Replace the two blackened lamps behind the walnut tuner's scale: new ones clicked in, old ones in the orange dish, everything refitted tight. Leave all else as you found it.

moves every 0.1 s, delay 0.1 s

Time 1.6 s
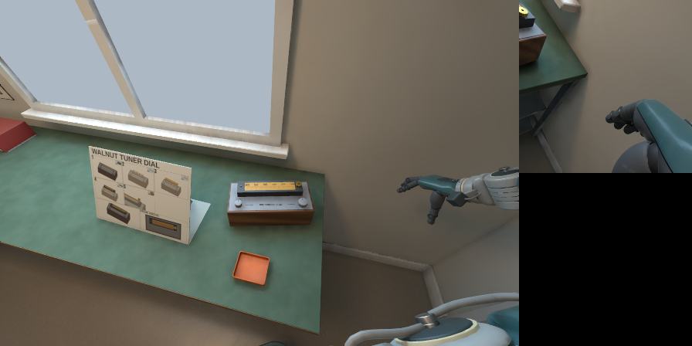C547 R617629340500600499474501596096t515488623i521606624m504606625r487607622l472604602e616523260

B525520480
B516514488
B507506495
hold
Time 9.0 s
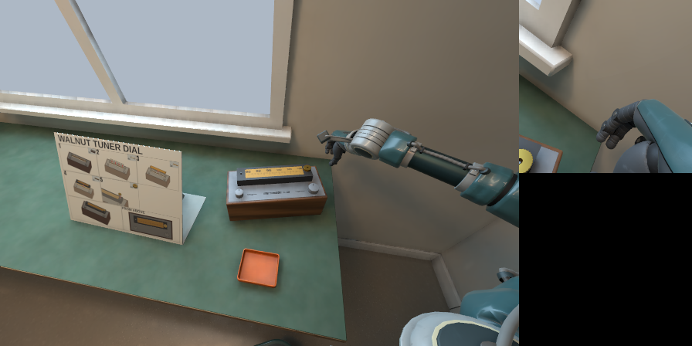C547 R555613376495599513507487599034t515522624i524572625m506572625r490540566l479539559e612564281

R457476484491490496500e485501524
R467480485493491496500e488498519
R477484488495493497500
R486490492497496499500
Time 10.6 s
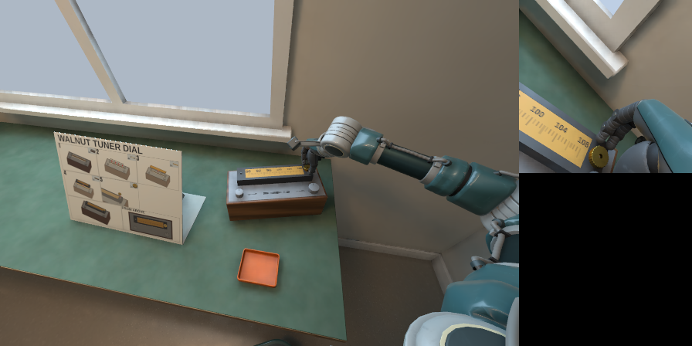C547 R539619369500600500491500600033t515523624i524570625m506570625r490540566l478539560e606568292

hold
hold
R499501498
R499499498t500502500i500498500m500498500
Rt500508500i500493500m500492500
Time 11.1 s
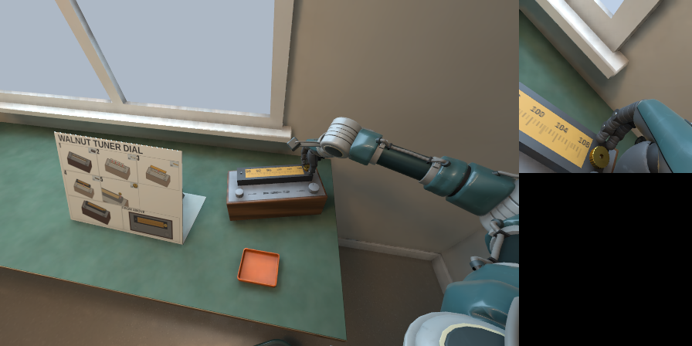C547 R539619369500600500491500600033t515523624i524570625m506571625r490540566l478539560e605568292

Rt500504500i500498500m500498500
Rt501515497i499494499m500494498r500500498l501500498
R499499499t503524492i498489497m499489496r500500497l501500497
Rt503526490i498487496m499487495
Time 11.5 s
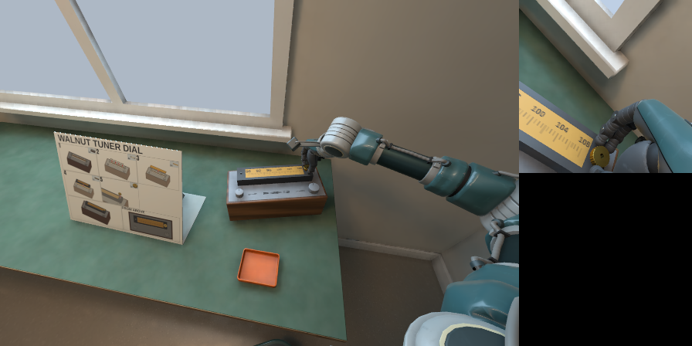C547 R539619369500600500491500600019t515531623i523565625m506564624r490540565l479539559e605568292

Ri499488496r500500497l501500497
Rt503524491i499488496r500500497
Rl500500498
Rr500500497l500500498
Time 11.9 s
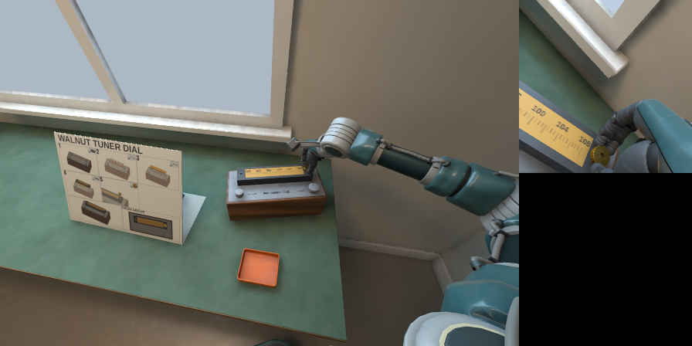C547 R538619369500600500491500600016t515532623i524564625m506563624r491540561l479539555e605568292

Rl500500498
hold
R499498500500490500500m500490496r499501498l500501498
R500499499500473500500e508489491
R500499499500460500500
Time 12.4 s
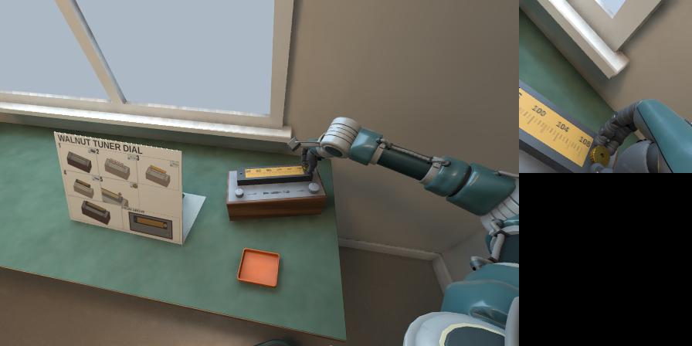C547 R538619369501600500487501599016t515532623i524563624m506562624r490540559l479540553e606568292

R500498499500456500500t502524490r500501499l500501499
R500498499501456501500
R500498500501456501500
R500498500501455500500t501524491r500501499
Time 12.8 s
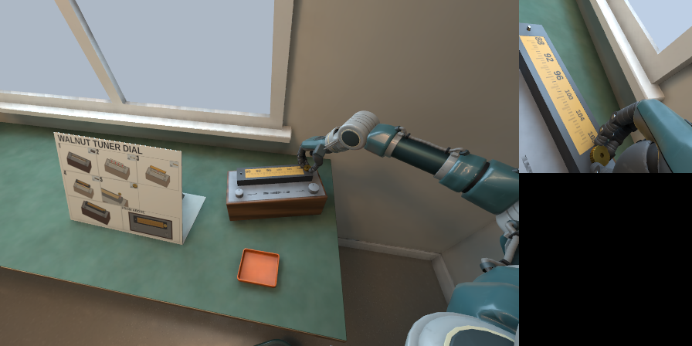C547 R539619369501600499436501577016t516532623i524564625m506563624r490541557l478541552e608565289

R499498500500454500500
R499498500500451500500
R499499500500445500500
R499499499500441500500e460507540
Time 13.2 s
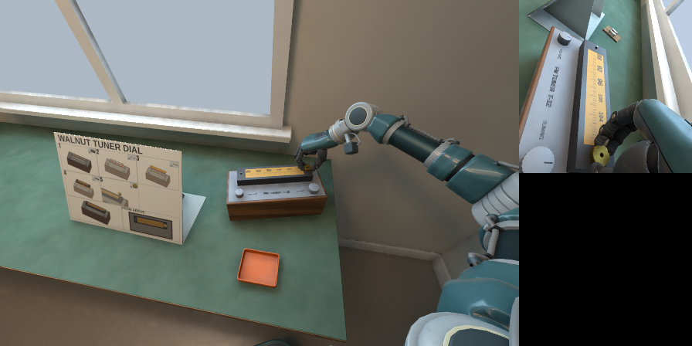C547 R539619369500600500403500524016t516533623i524564625m506563624r490542556l478541551e602568296

R499499499500439500500
R499498499500439499500e449495542
R499499499500439498500
R499498499500442498500e450489532
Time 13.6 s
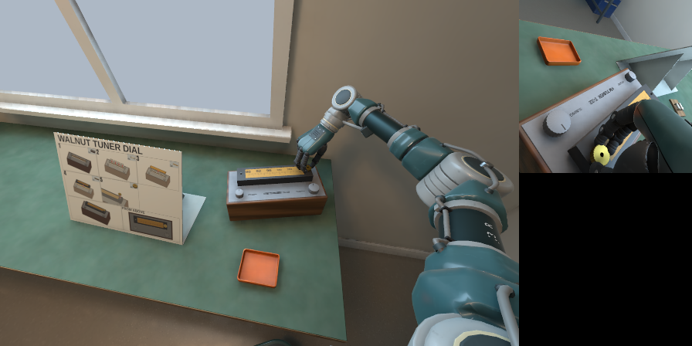C547 R539619370499600501416499446016t516533623i524564625m506563624r490542556l478541551e586570310

R499498498500447498500t500522491i497486496r500501499e459485524
R499498499500453498500e467476518
R500498499500469498500
hold
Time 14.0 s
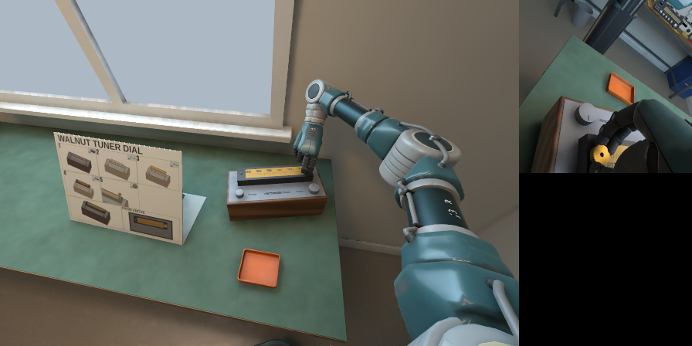C547 R538619370499600500474500403016t516533623i524565625m506563624r490543556l478541551e571564320

hold
hold
Rt500513496i499492498m500493498
Rt500501500i500499500m500499500
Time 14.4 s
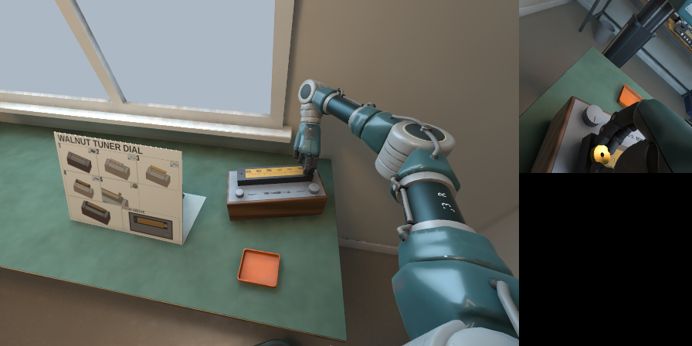C547 R539619370499600500486500401017t515533623i524565625m506564625r490543556l478541551e569562321

Rt500499500i500501500m500501500
Rt500499500i500501500
Rt500499499i500501499m500501499
Rt500499500
R500499498500510500500t500496500i500503500m500503500
R500499497500532500500i499504500m500503500e517501494
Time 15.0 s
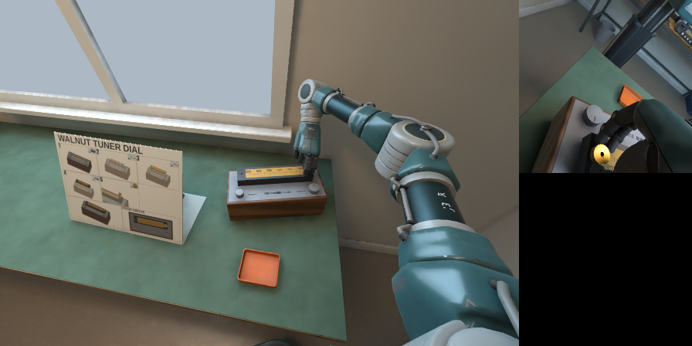C547 R539618370500600500486500401021t515531623i524568625m506567625r490543556l478541551e569562321

R501499497500551500500i499502500
R501499497500559500500t500497500i500499500m501500500r500498504l500499502
R500499497500560501500l500498505
R499499497500560501500t500498501r500498507e549500465
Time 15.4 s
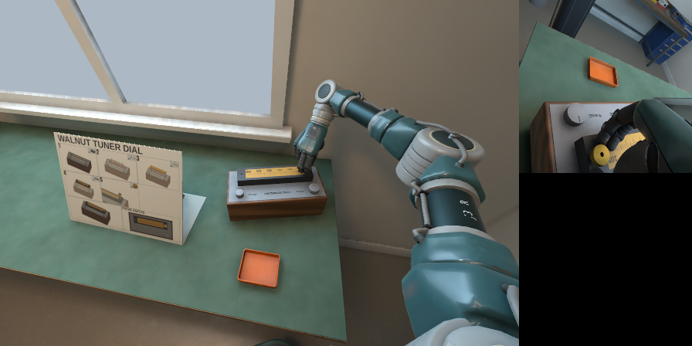C547 R539619370501600500434501425028t515527623i523570625m506569625r490542556l478541552e580563315

R500498497500561501500t500498501
R500498497500561500500m499501500r500499504l501500502
R499499497501558501500
R498499498501551501500r500500502l500500502
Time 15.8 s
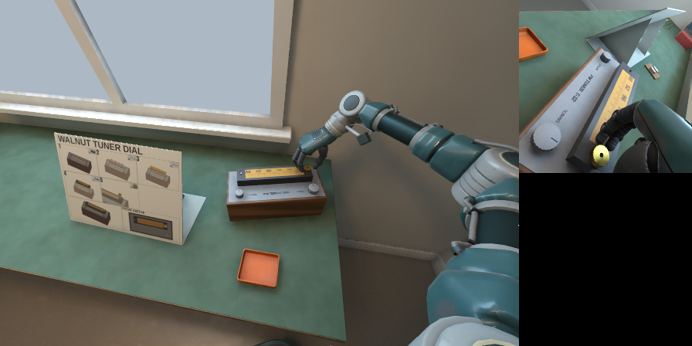C547 R539619369501600499400501499030t515524624i524569625m507569625r490540563l478539556e599562301

R498499498501546501500l500500502
R499499498501543500500r500500502
R499500497500541500500e510492487
R498500498500540500500l500500501
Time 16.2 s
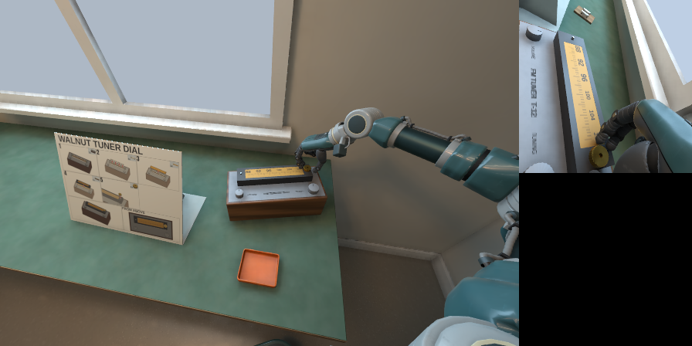C547 R539619369501600500420501561030t515524624i524569625m506570625r490540566l479539559e607560291

R497499498500541500500
R498500498501543500500
R498499499501545500500
R498499500501550500500
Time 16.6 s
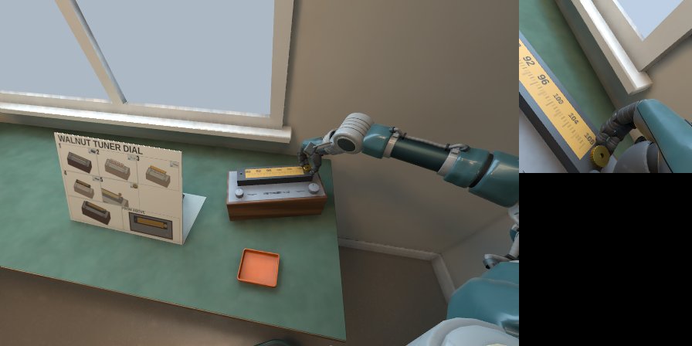C547 R539619369501600499465501594030t515524624i524569625m506570625r490540566l478539560e608559290

R498499500500556500500
R498500499500560500500
R498500499500561499500e461509539
R498500499500561499500
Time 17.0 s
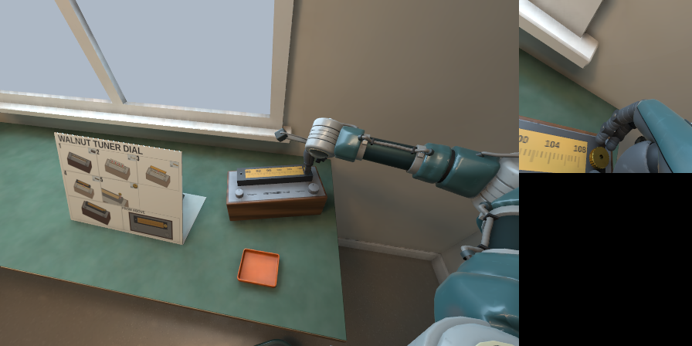C547 R538618369499600500538500593030t515524624i524569625m506570625r490540566l478539560e599562301

R498499499499561499500e456508534
R499500498498561500500e456498531
R499499499498561499500t500503500i500498500m500499500e457486528
R499499499499561499500t500505500i500495500m500493500e460476524
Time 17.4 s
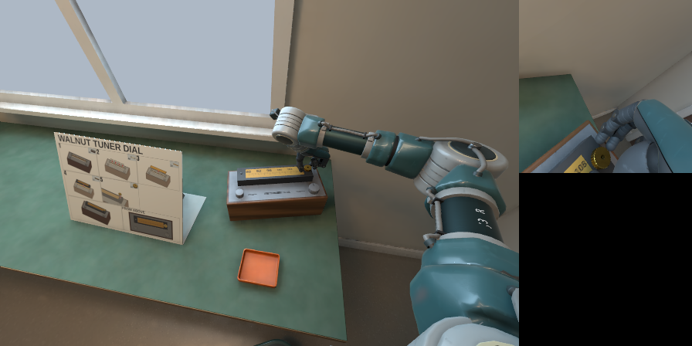C547 R538619369499600501594501534030t515524624i524569625m506570625r490540566l478539560e583564314

R499499499499558499500t500505500e464475519
R499499499500540500500t500505500i500495500m500496500
Rt500504500i500495500m500501500
Rt500502499i500498499m500497499
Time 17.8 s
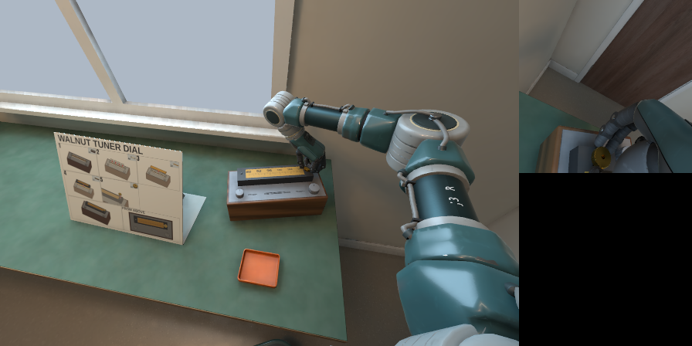C547 R538619369501600501592500461021t515529624i524564625m506566626r490540566l478539560e570556321

R499499498499500500500t501512496i499494498m500492497r500501498l501500498
Rt502519493i498491497m500489496r500500497e498496501
Rl501500497
Rt501519494i498491497m500489496r500500497
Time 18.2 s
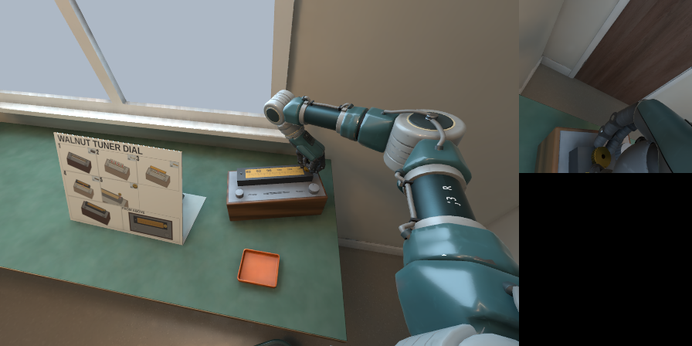C547 R538619369500600500591500459017t516532624i524563625m506565625r490540565l479539558e569555321

Rr500500497l500500497
R499499498500489500500t501523492i498489496m499487495r500500497
R499499497500468500500t502525490i498487496m499486494r500500497l500500498e512490495
R499499497500449500500r500500497l500501498
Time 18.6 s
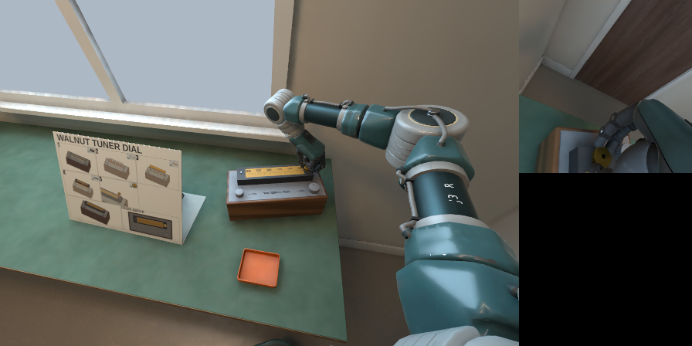C547 R538618369500600500593500463016t516532624i524562625m506565625r491540561l479539555e570554321

R499499496500441500500l500501498
R500499497500439500500t500525490r499501498l500501498e537491479
R500499497500439500500
R501499497500439500500e543495469
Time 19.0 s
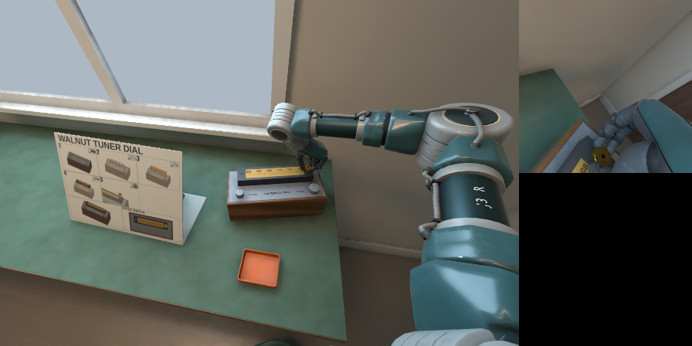C547 R538619369500600500594500535015t517533624i524562625m506564625r490540558l479540553e581550315

R501499498500439500500r500501499l500501499
R501499498501439500500
R502499498501440500500e539503460
R502499499501444500500t499525490r500501499
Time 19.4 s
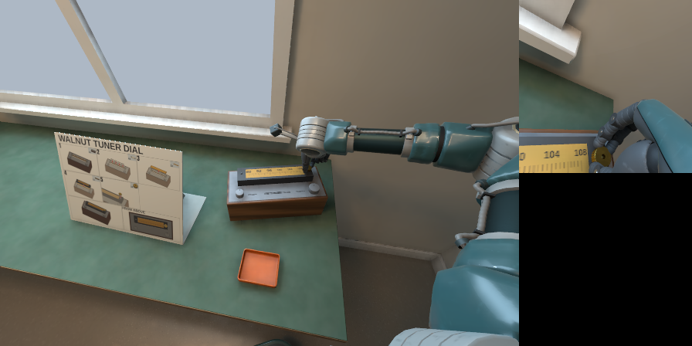C547 R538619369500600499537501593015t517532624i524562625m506564625r490541557l478541551e598549303

R502499499501451500500
R501499499501456500500
R502499500500459500500
R502499500500461501500
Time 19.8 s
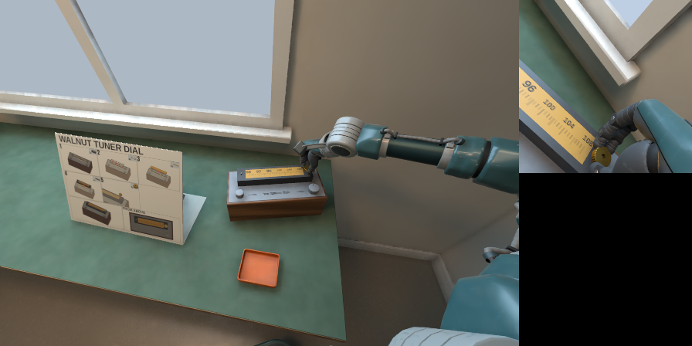C547 R538619369501600499468501595015t516533624i524562625m506564625r490542556l478542551e607551292

R502499501501463501500
R502499501501463500500
R501499501501462500500
R501499502501460500500
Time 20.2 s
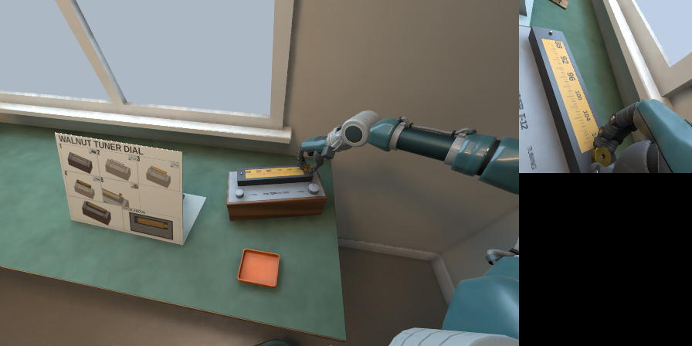C547 R539619369501600499425501566016t516532624i524562625m506564625r490542556l478542551e607552292

R501499502501457501500
R500499502500450500500
R500499502500443500500e466517535
R499499502500439500500
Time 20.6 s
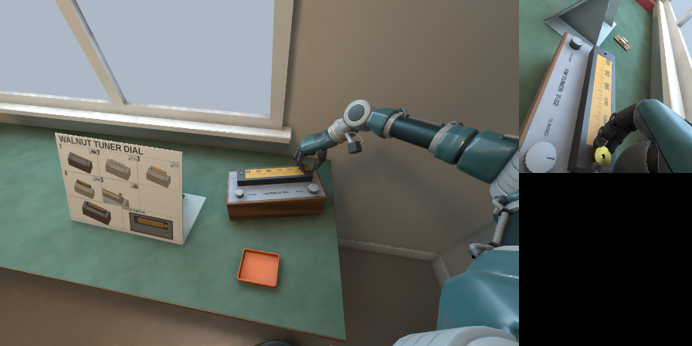C547 R539619369501600500401501513016t516533624i525562625m506564625r490542556l478542551e601555300

R499499501501439501500
R498499501501439500500e447500539
R498499501500439500500t499517494i498491497m500490496r500501500
R497499501500439499500t500505498i499498499m500497499r500501500e447496528
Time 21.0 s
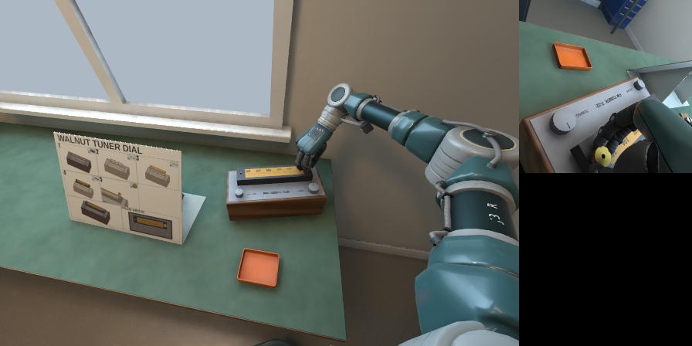C547 R539619369500600500423500436015t516533624i525562625m506564625r490542556l478542551e584558314

R497499500500450499500t500499500i500501500m500501500r500499500
R498498499500490499500t500499500i500501500r500499500
R500499498500531500500t499498500i500500499m500502500e520501491
R503499498500555500500t499498500i499500500m500503500
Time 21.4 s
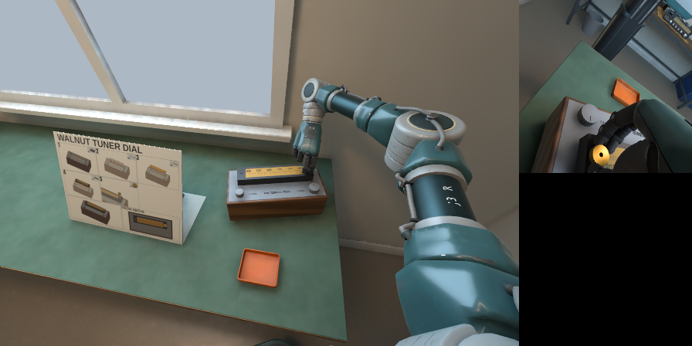C547 R538618370500600500471500404020t517530624i525566626m506565625r490542556l478542551e571557321

R502499498500560500500t499495500i499504500m500505500r500500502l500499501
R500499498500561500500t499495500m500503500r500500504e550500466
R499499498501561500500m500501500r500499503l501498505
R499498498501561501500r500499506l501499503
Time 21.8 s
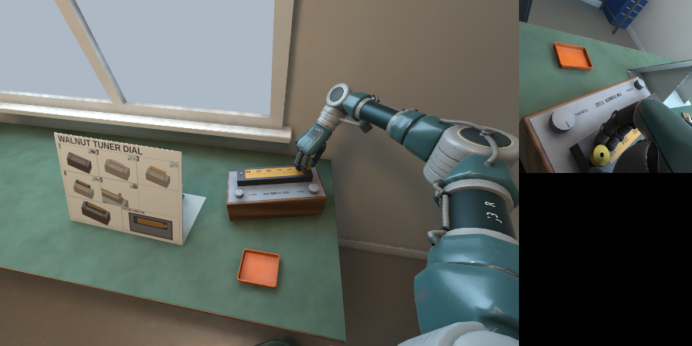C547 R539619369501600500412501453028t516526624i524569626m506570625r490542558l478541552e588557311

R500498498501559501500e539493461
R500498497501552501500r500500504l500500502
R499499498501546500500
R498500498501542500500r500500502
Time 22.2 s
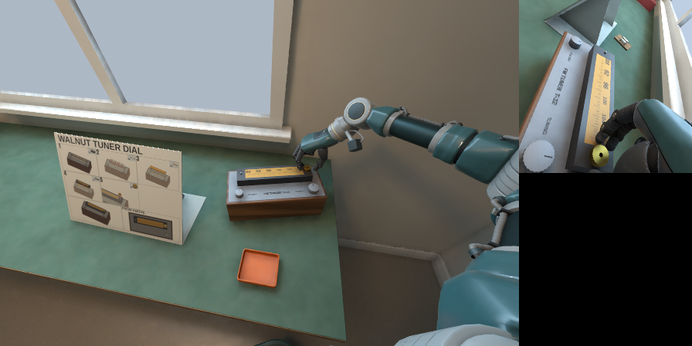C547 R539619369501600499405501530030t516524624i524570626m506569625r490540564l479540555e603555296

R498500498501540500500l500500502
R498499497501538501500
R499499498500538501500l500500502
R499499498500540500500
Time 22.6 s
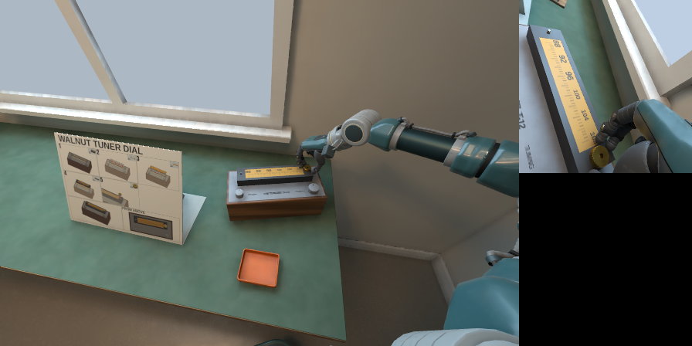C547 R539619369501600500435501576030t516524624i524570626m506569625r490540566l478539558e608553291

R498499499500542500500
R497499499501545500500
R498500499500551500500e481499524
R498500499500557499500
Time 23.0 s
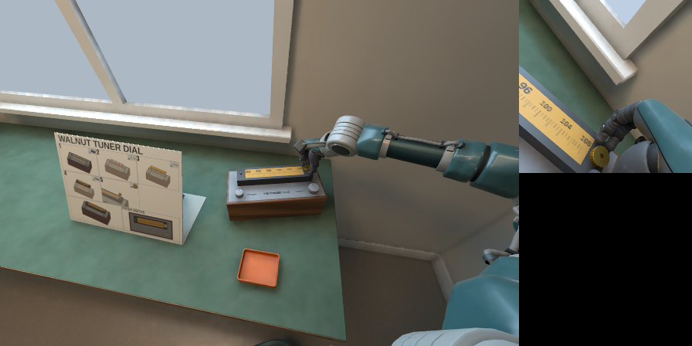C547 R538619369500600500486500599030t516524624i524570626m506569625r490540566l478539559e606554293

R498499500500560499500
R498500499500561499500
R499500499500561499500e457501537
R499500499499561499500
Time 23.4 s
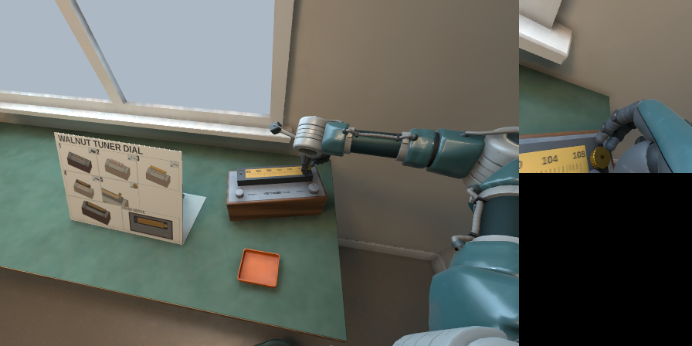C547 R538618369499600501561500579030t516524624i524570626m506569625r490540566l478539559e594554307

R499499499499561499500e457500529
R498500498498560500500t499503501i499495500m500496500
R499499498499560500500t499508501i499494500m500495500
R499500498499554500500t500504500i500494500m500495500
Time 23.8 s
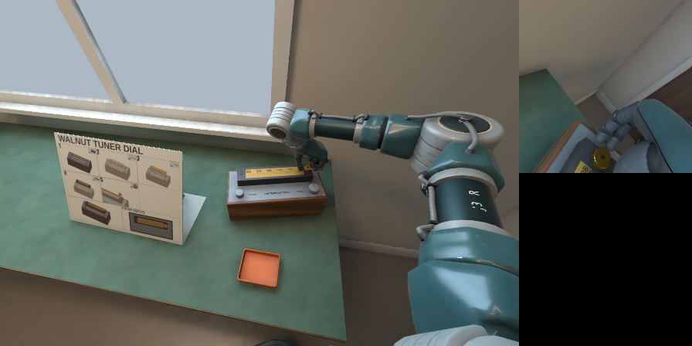C547 R538618369500600501600500508029t515525624i524569626m506568625r490540566l478539559e577555318

R499500499499533500500t500506500i500494500m500499500
Rt501505498i500497499m500498499
Rt502516495i499492497m500492497r500500498l501500498
R499499498500500500500t502522492i498489496m499488495r500500497
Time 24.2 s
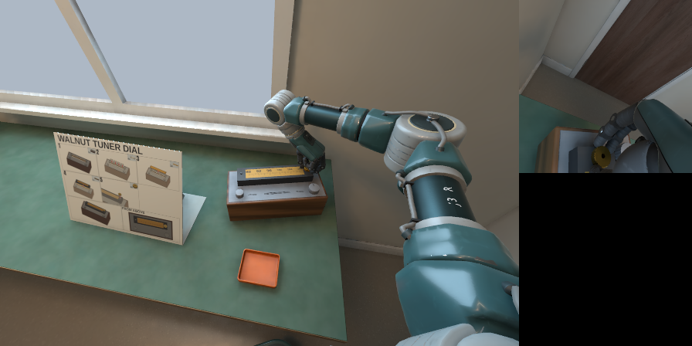C547 R538619369500600500591500459020t515530625i524564626m506566626r490540566l478539559e570557321

Rt502518494i498490497m499490496l501500497
Rt502519493i498489496m500490496r500500497e497493502
R499498498500483500500r500500497l500500498
R499498498500461500500l500500498e515484493
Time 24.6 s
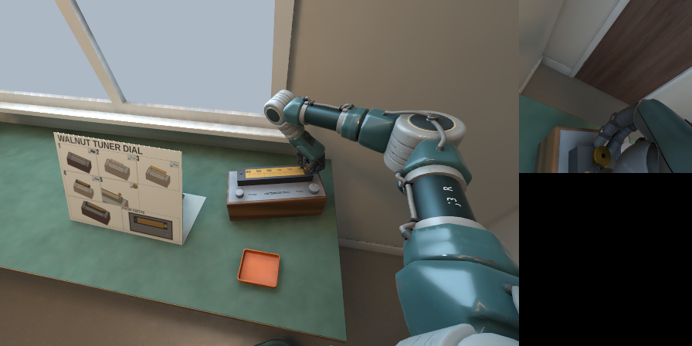C547 R538619369500600500591500459017t515532624i524563625m506564625r491540563l479540556e570556321

R500498497501445500500t501519493r499500497l500500498
R500498498501441500500t501522492i498487496m499489496l500501498e532486483
R500498498500440500500t502525491i497486496m499487495r500501497l500501498
R500498498500440499500t502526490l500501498
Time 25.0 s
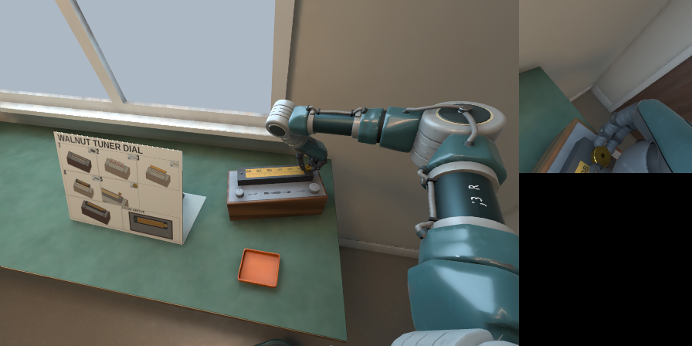C547 R538619369500600500597500522016t516532624i524563625m506564625r490540559l479540554e579550317

R500499498501440500500i497486495r500501498l500501498e544497467
R500499498501440500500t501526489
R501498499500441500500r499501499l500501499
R501498499500442500500e536503462
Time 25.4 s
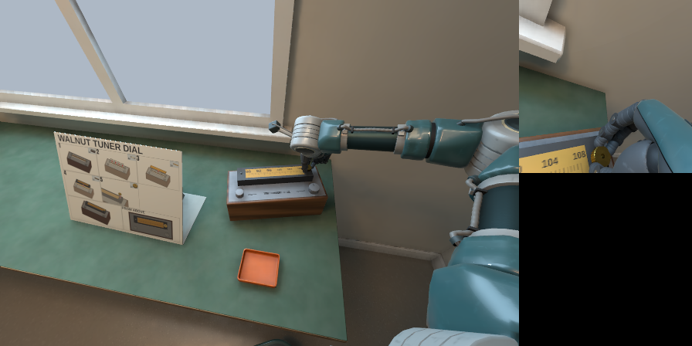C547 R538618369500600500549500587016t516532624i524563625m506563625r490541557l478541551e595548305

R501498499500447501500
R501499499500453501500t500526490r500501499
R500499500500458501500
R500498500500461501500
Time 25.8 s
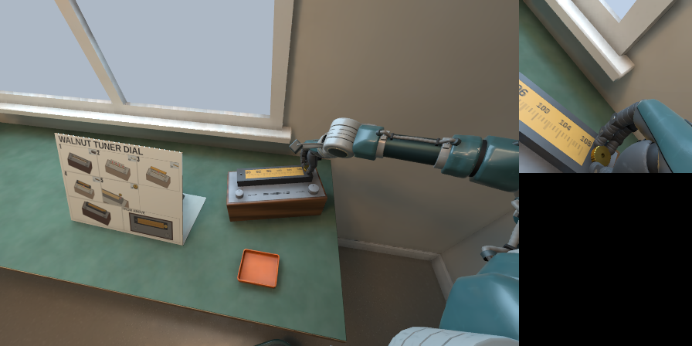C547 R538619368501600499477501597016t516533624i524563626m506563625r490542556l478542551e606550293

R501498500500463501500
R501499500501464501500t500525490i498486495m500488495
R501498501501463500500
R500498501500461500500
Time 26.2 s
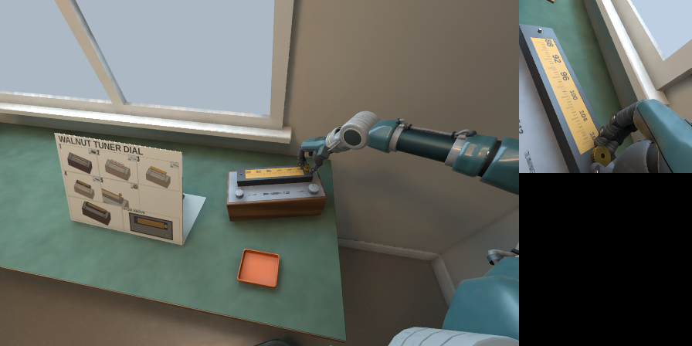C547 R539619369501600500431501573016t516532624i524563625m506563625r490543556l478542551e607551291

R500498501500460500500t499524491i498487496m500489495
R500498501500456501500
R499498501499448500500
R499498501499442500500t499522491e463517537
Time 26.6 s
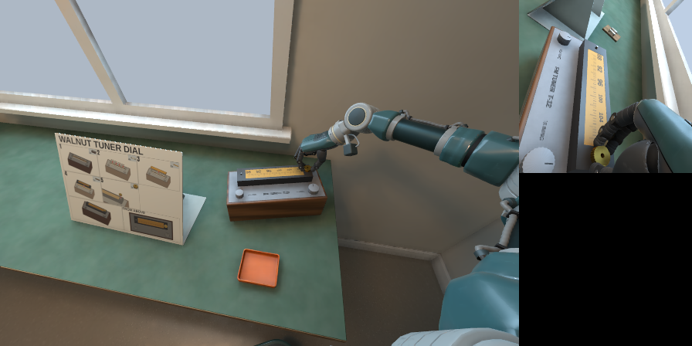C547 R539619369501600501403501525016t516533624i525563626m506564625r490543556l478542551e603554297

R498498501499440500500t499521492
R498499500499440500500m499489495
R498498500499440500500t499522492m499488495e446498536
R498498499499439500500t499512496i498492498m500493498
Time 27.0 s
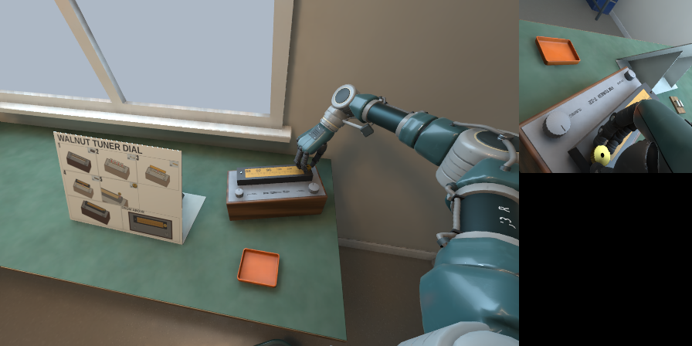C547 R539618370500600501415501447016t515533624i525563626m506564625r490543556l478542551e587558311

R497498499500439499500t500501500i500499500m501499500
R497499499500460499500t500499500i500501500m501501500
R499498499499504499500t500499500i500501500m500502500e497499501
R501499498499542499500t500498499i500501499
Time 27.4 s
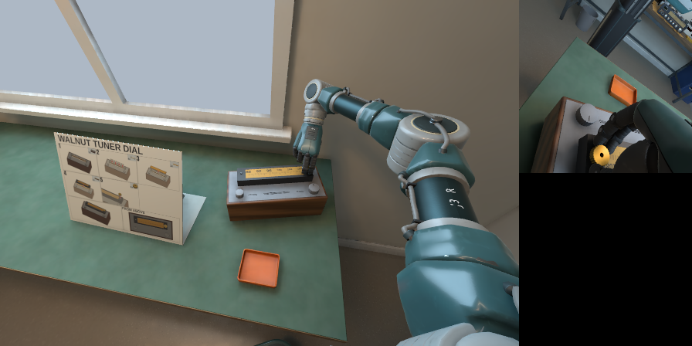C547 R538619370499600501474500403019t515531624i525565626m507565626r490543556l478542551e571557321

R502499498500558499500t500498500i500502500m500503500
R501499497500560500500t500494500i499504499m500505499r500498502l500499501e548501472
R500498498500561501500r500498506l501498505
R499498497500561501500i499502500m500502500r500500505l500498504
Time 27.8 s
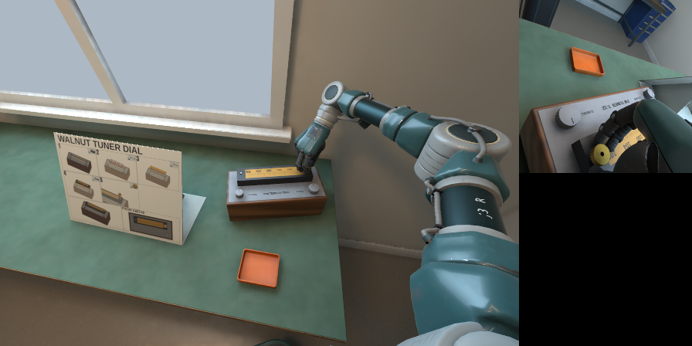C547 R539619370501600501420501440025t515528624i525568626m507569625r490542556l478542551e585557313

R499498497500561501500i499500500m500499500r500500503l501498504e543494461
R499499497500558501500r500500502l501498503
R499499498500551501500r500500502l501499503
R498500498500545500500r500500502
